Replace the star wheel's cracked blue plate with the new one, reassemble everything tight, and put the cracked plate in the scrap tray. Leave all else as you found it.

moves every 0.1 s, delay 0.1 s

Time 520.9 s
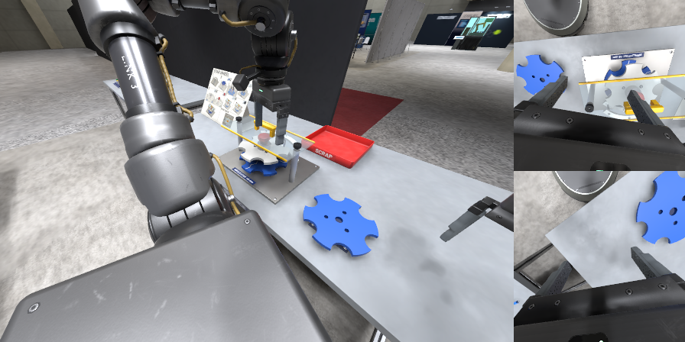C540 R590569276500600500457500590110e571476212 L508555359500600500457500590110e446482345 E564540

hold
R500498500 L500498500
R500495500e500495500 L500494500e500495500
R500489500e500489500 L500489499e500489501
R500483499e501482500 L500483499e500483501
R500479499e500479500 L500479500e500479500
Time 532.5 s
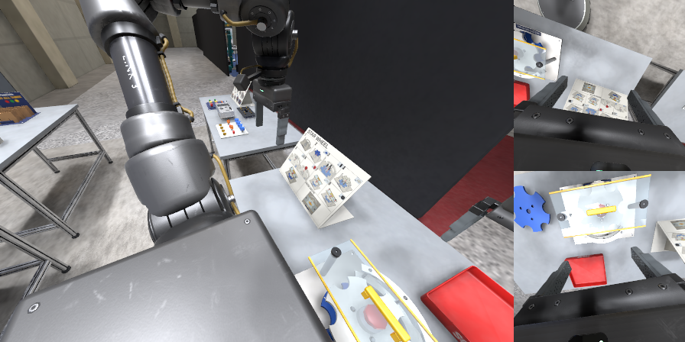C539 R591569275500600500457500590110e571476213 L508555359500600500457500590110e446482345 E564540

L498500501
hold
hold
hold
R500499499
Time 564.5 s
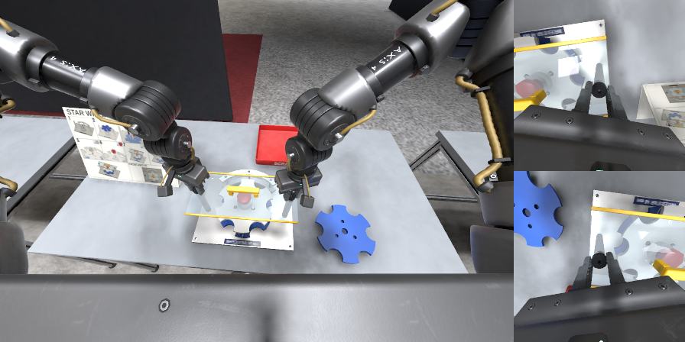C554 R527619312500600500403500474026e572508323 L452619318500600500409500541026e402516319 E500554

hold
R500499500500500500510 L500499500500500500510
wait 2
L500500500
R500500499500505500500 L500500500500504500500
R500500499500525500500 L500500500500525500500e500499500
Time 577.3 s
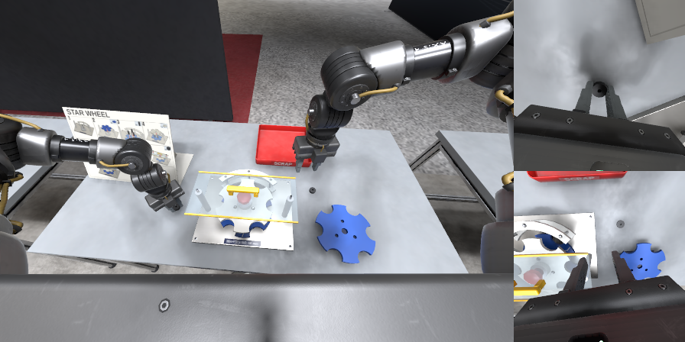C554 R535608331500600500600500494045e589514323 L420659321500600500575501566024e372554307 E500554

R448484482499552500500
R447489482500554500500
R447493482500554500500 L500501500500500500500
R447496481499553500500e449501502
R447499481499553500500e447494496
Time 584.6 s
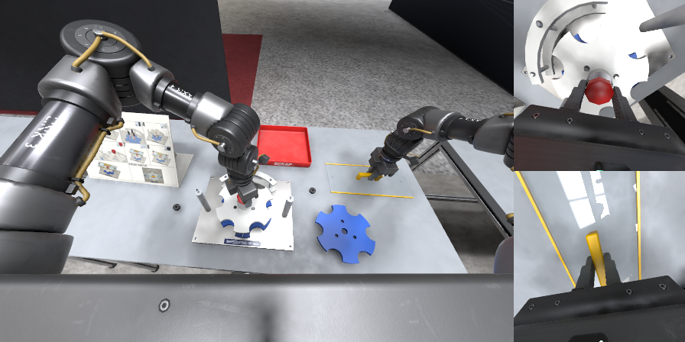C554 R623654355500600500492500400018e633551304 L490628315500600500548500412046e438531330 E500554

L499500500500500500490
L499500500500500500490
hold
L500500500500487500500
L500500500500463500500e500500500
L500500500500443500500
L500500500500436500500
L500500500500436500500
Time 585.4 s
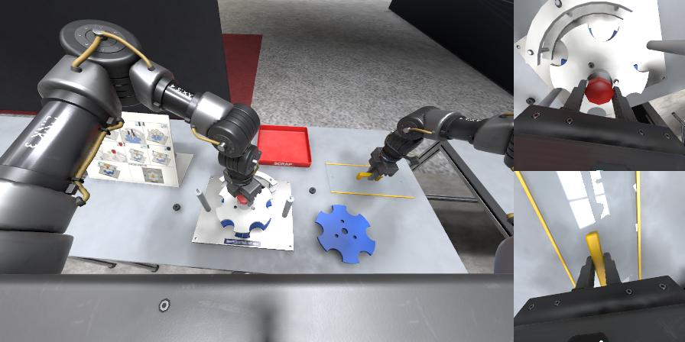C554 R623654355500600500492500400018e633551304 L490628315500600500586500449046e437533331 E500554

L500500500500436500500e498504501
L500500500500436500500e502492499
L500500500500437500500
L500500500500437500500e499498500
L500500500500437500500
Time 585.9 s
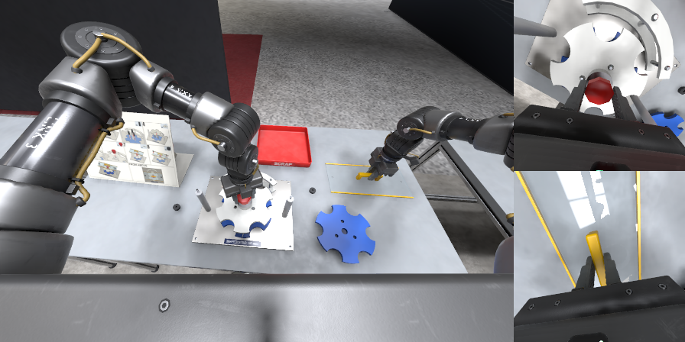C554 R623654355500600500492500400018e633551304 L489628315500600500583500556046e437532331 E500554

L500500500500437500500
L500500500500437500500e500500500
L500500500500437500500e502492499
L500500500500437500500
L500500500500436500500e500501500
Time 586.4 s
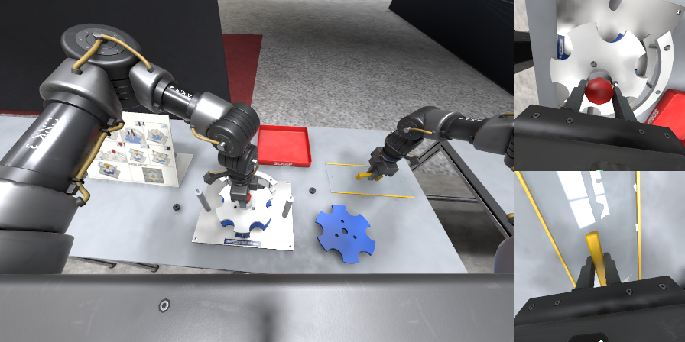C554 R623654355500600500492500400018e633551304 L490628315500600500486500599046e437532331 E500554

L500499500500437500500
L500500500500450500500
L500500500500474500500
hold
hold
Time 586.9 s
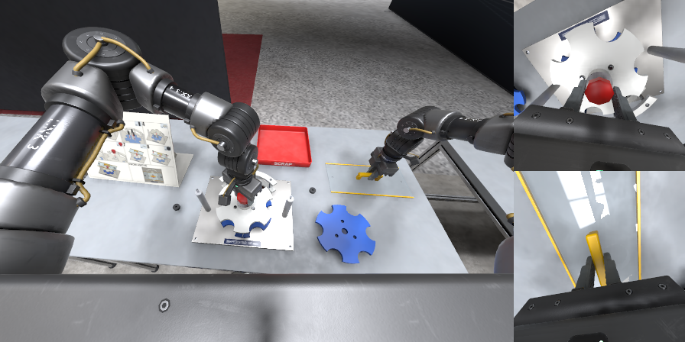C554 R623654355500600500492500400018e633551304 L490628315500600500420500560046e437534331 E500554

hold
L500500500500500500511
hold
hold
hold
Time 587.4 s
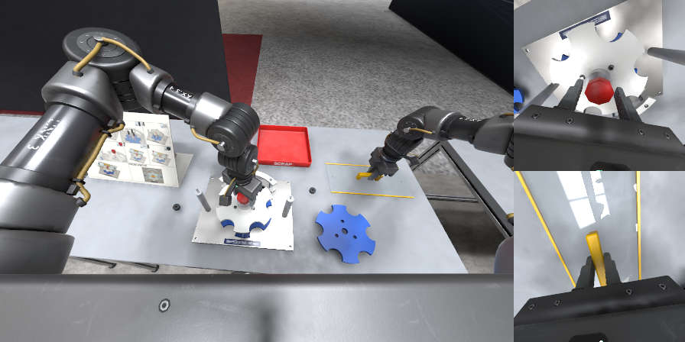C554 R623654355500600500492500400018e633551304 L490628315500600500420500560057e437534331 E500554

L500500500500514500500
L500500500500538500500
L500499500500556500500e502493499
L500499500500562500500
L500500500500564500500e502491499
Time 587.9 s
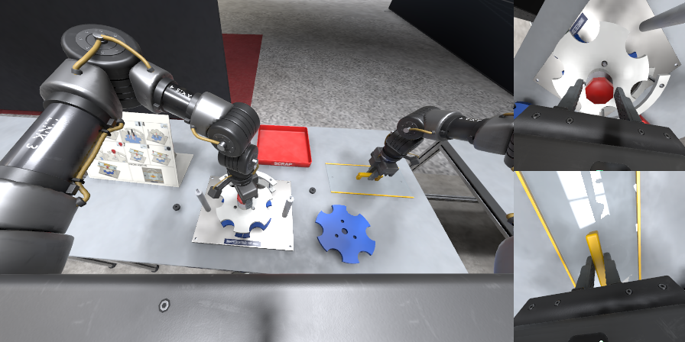C554 R623654355500600500492500400018e633551304 L490628315500600500474500597057e437532330 E500554

L500500500500564500500
L499500500500564500500
L500500500500564500500e504491498
L500500500500564500500
L500499500500564500500
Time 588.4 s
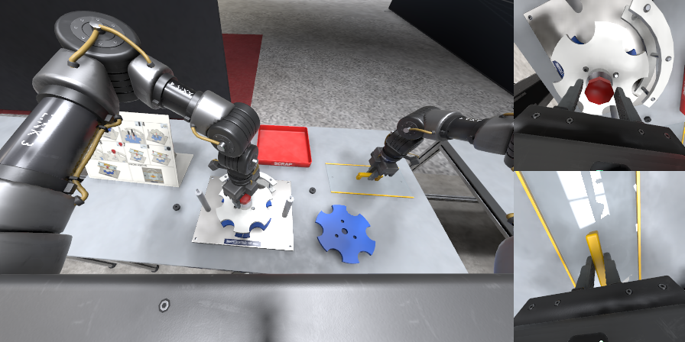C554 R623654355500600500492500400018e633551304 L490628315500600500576500565057e439528330 E500554

L500499500500563500500
L499500500500564500500
L499500500500564499500e502493498
L500500500500563499500
L500500500500563500500
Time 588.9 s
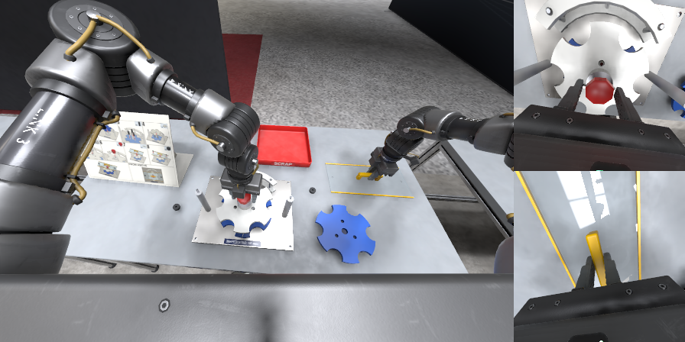C554 R623654355500600500492500400018e633551304 L490628315500600500591500460057e440525329 E500554

L500500500500564500500e504493498
L500500500500564500500
L500500500500564500500
L500500500500563500500e503493498
L500499500500564500500
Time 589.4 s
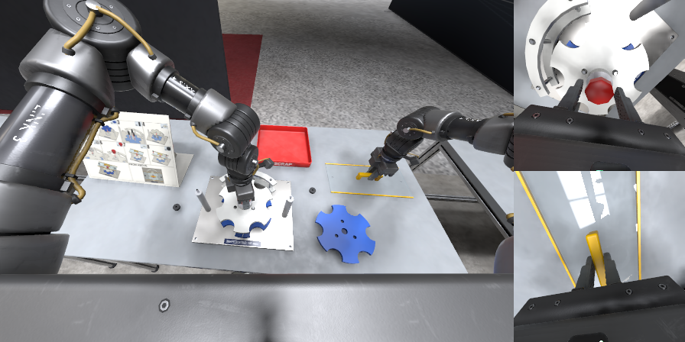C554 R623654355500600500492500400018e633551304 L490628315500600500503500400057e442522328 E500554

L500500500500563500500
L500500500500564500500e503494498
L500500500499564500500
L499499500500563500500e504491497
L500500500500564500500
